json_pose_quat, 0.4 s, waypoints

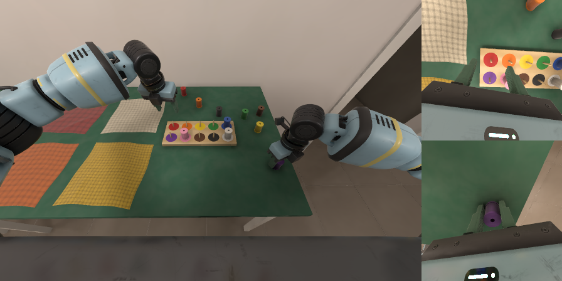R 455 -243 20, 1 0 -100, 41 -91 0, 31. L 641 171 120, 26 -3 -97, -15 -99 0, 61. Base. Head 0 52. Camera 198 0 480, 62 0 -79, 0 -100 0
{"right": {"position": [0.455, -0.243, 0.020], "rotation": [0.001, 0.978, 0.209, 0.006], "gripper": 0.031}, "left": {"position": [0.641, 0.171, 0.120], "rotation": [0.008, 0.989, -0.074, 0.130], "gripper": 0.061}, "base": [0.000, 0.000, 0.000], "head": [0.001, 0.906]}

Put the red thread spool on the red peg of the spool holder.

{"right": {"position": [0.455, -0.243, 0.029], "rotation": [0.001, 0.978, 0.208, 0.006], "gripper": 0.028}}
